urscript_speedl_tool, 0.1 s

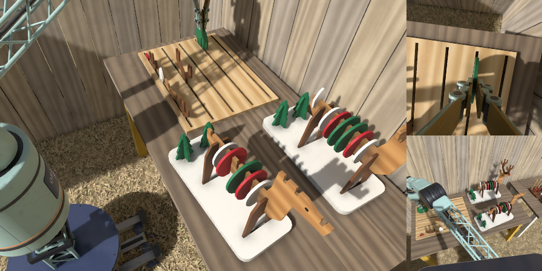R 2 734 1335, 1 100 1, 89 -1 45, 7. Base. Camera 875, 1 76 65, 100 -1 0

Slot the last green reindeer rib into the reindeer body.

speedl(in_tool([0.000, 0.000, -0.050, 0.00, 0.00, 0.00]), a=5)
rq_move(255)
set_base([0.000, 0.000, 0.00])
